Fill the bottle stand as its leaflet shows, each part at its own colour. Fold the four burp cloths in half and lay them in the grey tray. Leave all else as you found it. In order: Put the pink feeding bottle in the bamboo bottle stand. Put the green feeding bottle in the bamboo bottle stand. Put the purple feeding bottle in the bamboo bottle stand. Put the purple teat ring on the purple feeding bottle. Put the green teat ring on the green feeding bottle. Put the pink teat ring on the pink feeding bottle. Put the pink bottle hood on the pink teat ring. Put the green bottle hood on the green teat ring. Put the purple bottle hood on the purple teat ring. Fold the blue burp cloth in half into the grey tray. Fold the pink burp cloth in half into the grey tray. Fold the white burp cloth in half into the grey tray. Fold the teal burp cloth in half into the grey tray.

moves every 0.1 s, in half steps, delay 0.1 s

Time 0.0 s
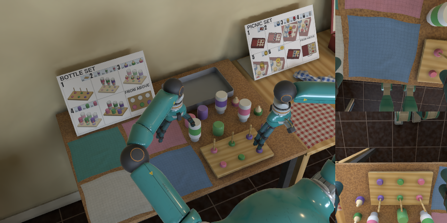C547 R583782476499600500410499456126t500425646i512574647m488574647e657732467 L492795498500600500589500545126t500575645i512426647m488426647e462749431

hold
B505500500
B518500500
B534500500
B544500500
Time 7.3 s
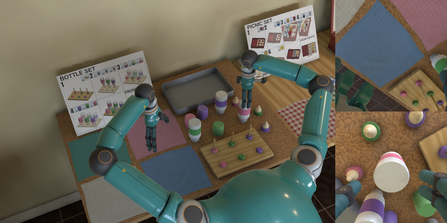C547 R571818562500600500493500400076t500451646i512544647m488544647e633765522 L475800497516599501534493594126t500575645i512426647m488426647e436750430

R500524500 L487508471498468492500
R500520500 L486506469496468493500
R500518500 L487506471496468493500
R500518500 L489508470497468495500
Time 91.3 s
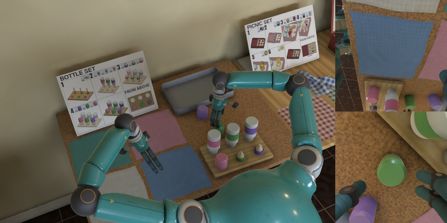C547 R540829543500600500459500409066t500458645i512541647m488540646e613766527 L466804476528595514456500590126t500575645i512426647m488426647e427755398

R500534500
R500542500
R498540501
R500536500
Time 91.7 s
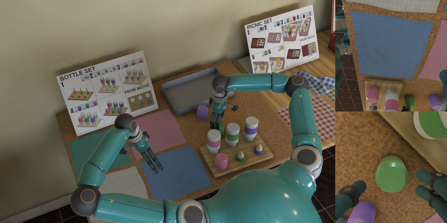C547 R540834543500600500459500409066t500458645i512541647m488540646e612769527 L466805476528595514456500590126t500575645i512426647m488426647e427755398

R500530500
R500524500
R501518502
hold
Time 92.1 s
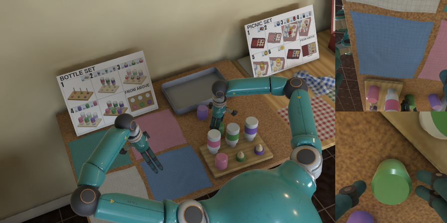C547 R540841543500600500459500409066t500458645i512541647m488540646e612772528 L466804476528595514456500590126t500575645i512426647m488426647e427755398

R500502500
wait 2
Rt500505501i500495500m500495501
hold
Rt500505500m500495500
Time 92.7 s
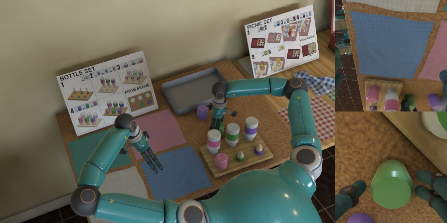C547 R540842543500600500459500409064t500459645i512540647m488540646e612773528 L466804476528595514456500590126t500575645i512426647m488426647e427755398

Rt500505500i500495500m500495500
Rt500505500i500495500m500495500
Rt500505500i500495500m500495500
Rt500505500i500494500m500495500
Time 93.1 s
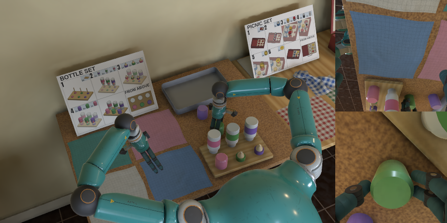C547 R540842543500600500459500409050t500466646i512533647m488532647e612773528 L466805476528595514456500590126t500575645i512426647m488426647e427755398

Rt500505500i500494500m500495500
Rt500505500i500494500m500495500
Rt500504499i500496499m500497499
Rt500513496i500490497m500491497
Rt500522492i500483495m500484495
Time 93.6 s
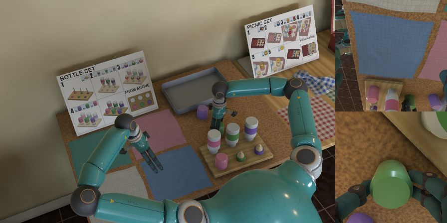C547 R540842543500600500459500409043t500469646i512529647m488529647e612773528 L466805476528595514456500590126t500575645i512426647m488426647e427755398

Rt500525491i500481494m500482495
Rm500482495
Ri500481494
hold
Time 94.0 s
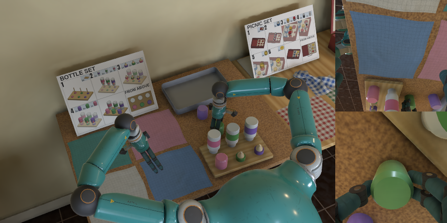C547 R540842543500600500459500409039t500471645i512528646m488528646e612773528 L466804476528595514456500590126t500575645i512426647m488426647e427755398

Rm500482495
R500490500
R500470500
R500448500
R500432500
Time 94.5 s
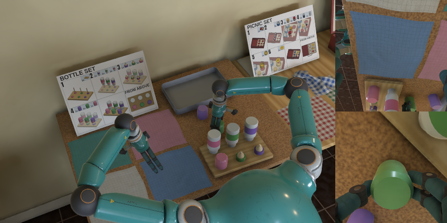C547 R540838543500600500459500409039t500471645i512528646m488528646e612772528 L466805476528595514456500590126t500575645i512426647m488426647e427755398

R500420500e500460491
R500414500
R500412500
R500412500
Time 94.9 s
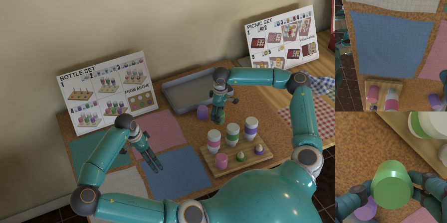C547 R540820543499600500459500409039t500471645i512528646m488528646e613764526 L466804476528595514456500590126t500575645i512426647m488426647e427755398

R503418492
R508434480
R518456461499502498500
R530480440499504498500
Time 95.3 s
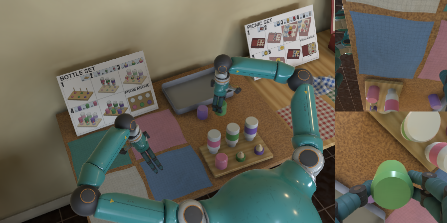C547 R541804540499600500459500409039t500471645i512528646m488528646e613757524 L466805476528595513456500590126t500575645i512426647m488426647e427755398

R538494426502504499500
R540500421500504500500e546484485
R539502419500506500500
R538500420500506500500
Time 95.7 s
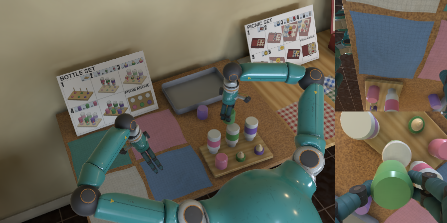C547 R549803524500600501456500410039t500471645i512528646m488528646e622754521 L467805476528595513456500590126t500575645i512426647m488426647e427755398

R538500422497504499500
R538502422497504499500
R533512433500504500500
R524528451500504500500
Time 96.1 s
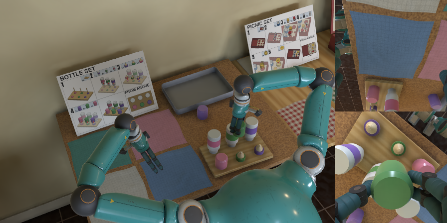C547 R557803507500600501453501412039t500471645i512528646m488528646e630752518 L467804476528595514456500590126t500575645i512426647m488426647e427755398

R514542470
R505554488497500499500
R502554499e498514505
R500546500
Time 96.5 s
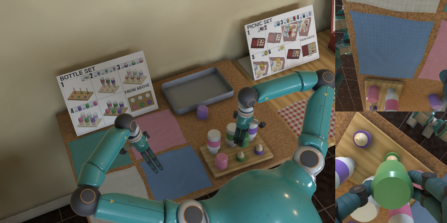C547 R560813501500600500452500412039t500471645i512528646m488528646e632754519 L466805476528595514456500590126t500575645i512426647m488426647e427755398

R500530500
R500514500
hold
hold
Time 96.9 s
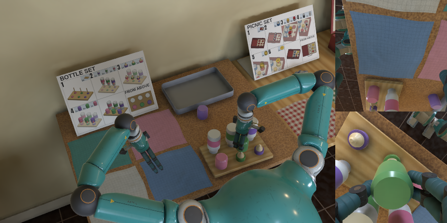C547 R560818501500600500452500412039t500471645i512528646m488528646e632756519 L467804476528595514456500590126t500575645i512426647m488426647e427755398

R498518501
R497534499
R499542498
R500542500
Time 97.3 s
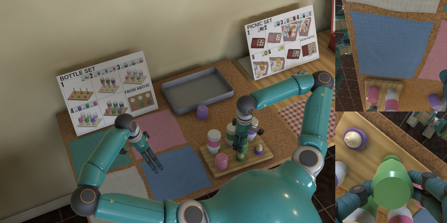C547 R559823501500600500452500412039t500471645i512528646m488528646e631757520 L466805476528595514456500590126t500575645i512426647m488426647e427755398

R500538500
R500534500
R500528500
R500522500
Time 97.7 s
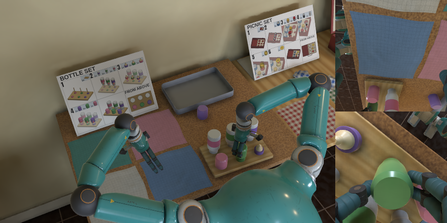C547 R560832501500600500452500412039t500471645i512528646m488528646e630761522 L466804476528595514456500590126t500575645i512426647m488426647e427755398

R500516500
R500512500
R500506500
R500502500
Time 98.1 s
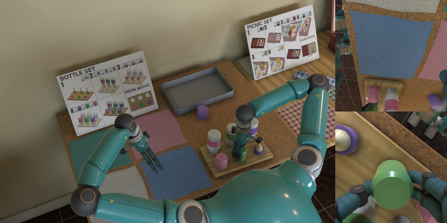C547 R560835501500600500452500412039t500471645i512528646m488527646e630763523 L466804476528595514456500590126t500575645i512426647m488426647e427755398

hold
hold
R500504500
R500508500
R500510500
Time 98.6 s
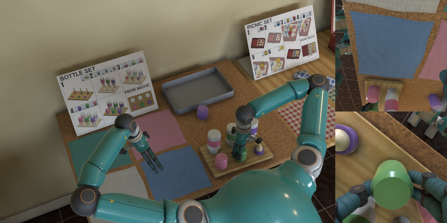C547 R560836501500600500452500412039t500471645i512528646m488527646e630764523 L466804476528595514456500590126t500575645i512426647m488426647e427755398

R500510500
R500508500
R500508500
R500506500
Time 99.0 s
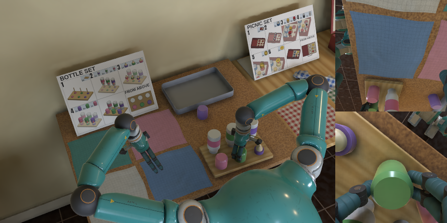C547 R559837501500600500452500412039t500471645i512528646m488527646e629765523 L466804476528595514456500590126t500575645i512426647m488426647e427755398

R500506500
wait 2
R500504500t500518495i500486497m500486497
R500502500t500506499i500495499m500495499
Rt500499500i500501500m500501500 L500500500
R500502500t500498500i500502500m500502500
Rt500498500i500503500m500503500
Rt500497500i500504500m500504500
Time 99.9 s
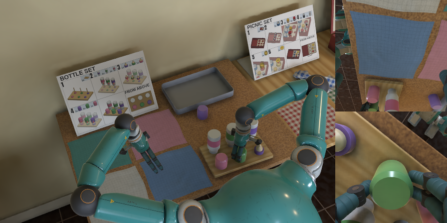C547 R559838501500600500452500412044t500468645i512530646m488529646e629765523 L467805476528595514456500590126t500575645i512426647m488426647e427755398

Rt500490500i500510500m500511500
Rt500491500m500509500
Rt500494500i500506500
hold
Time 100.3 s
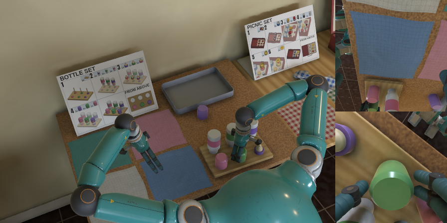C547 R559838501500600500452500412061t500460645i512539646m488538646e629765524 L467804476528595514456500590126t500575645i512426647m488426647e427755398

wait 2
R502478499e504482494
R502454499
R500434500
R498422501
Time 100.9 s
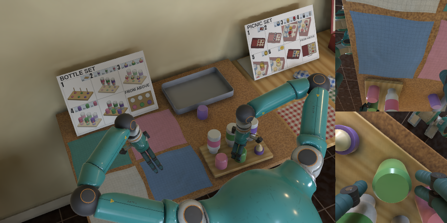C547 R560833501500600500452500412063t500459645i512540646m488539646e630762522 L467804476528595514456500590126t500575645i512426647m488426647e427755398

R498412501
R497412504
R489432522
R476456541e486484498
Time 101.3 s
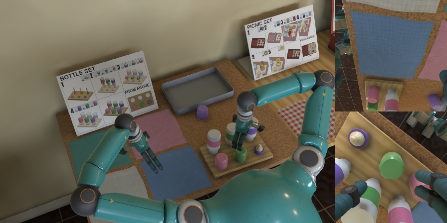C547 R559814501500600500452500412063t500459645i512540646m488539646e632755519 L467805476528595514456500590126t500575645i512426647m488426647e427755398

R465478563
R459494577
R454500582
R454500582
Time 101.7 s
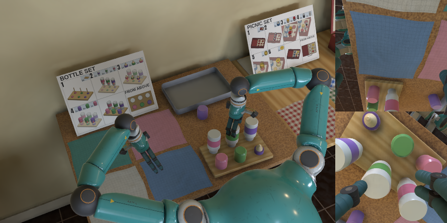C547 R552808514500600500452500412063t500459645i512540646m488539646e627754520 L467805476528595514456500590126t500575645i512426647m488426647e427755398

R454500582
R454502582e449506510
R454502582e447502507
R454502582
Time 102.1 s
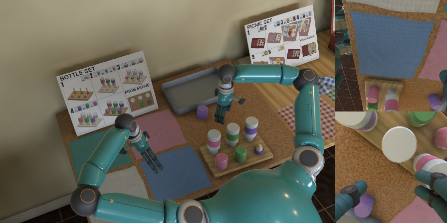C547 R543809532501600499452500412063t500459645i512540646m488539646e616756524 L467804476528595514456500590126t500575645i512426647m488426647e427755398

R456512581
R457522578
R457528578
R459530577501500502500
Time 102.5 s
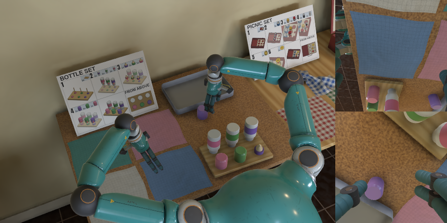C547 R533811550500600500452500412063t500459645i512540646m488539646e603760525 L467804476528595514456500590126t500575645i512426647m488426647e427755398

R460530575
R463532568
R475540547
R486548525
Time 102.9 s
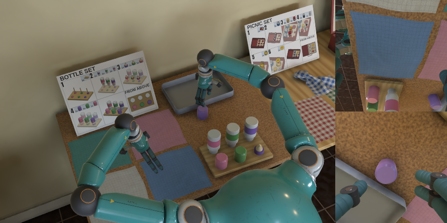C547 R525818566500600499452499412063t500459645i512540646m488539646e586766524 L467805476528595514456500590126t500575645i512426647m488426647e427755398

R495548512
R497540504
R498524501
R500506500500500500500
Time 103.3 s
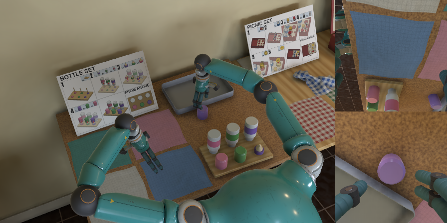C547 R523828570500600500452500412063t500459645i512540646m488539646e582772524 L467804476528595514456500590126t500575645i512426647m488426647e427755398

hold
hold
R500518500
R500536500
R500544500
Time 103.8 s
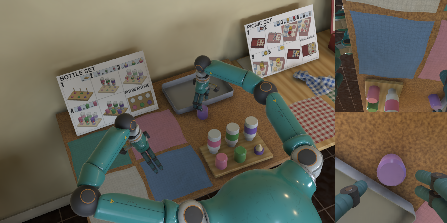C547 R523830570500600500452500412063t500459645i512540646m488539646e582773525 L467804476528595514456500590126t500575645i512426647m488426647e427755398

R500540500
R500536500
R500530500
R501522502
